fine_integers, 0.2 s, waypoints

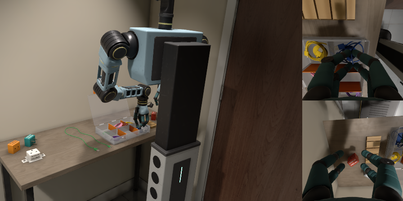R 360 -291 896, 0 0 -100, -10 99 0, 40, tips 19 -28 131, 19 28 131, -19 28 131, -19 -28 131. L 295 -85 810, -1 0 -100, -99 -15 1, 0, tips 19 6 132, 19 -11 132, -19 -6 133, -19 10 132. Base. Camera -864 750 1465, 75 -58 -33, -59 -80 8
35964,-29139,89596,1591,-31369,-44,3973,1862,-2790,13141,1857,2803,13115,-1857,2792,13109,-1857,-2763,13131,29508,-8473,81012,23766,-20483,-55,6,1863,559,13225,1857,-1066,13207,-1857,-605,13274,-1857,951,13201,0,0,0

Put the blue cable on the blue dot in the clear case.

35965,-29126,89599,1592,-31368,-51,3991,1862,-2813,13144,1857,2805,13150,-1857,2768,13146,-1857,-2801,13137,30255,-8297,79545,23779,-20480,-13,0,1867,-905,12528,1857,1013,12209,-1857,1538,12090,-1857,-1022,12227,-4,3,-1
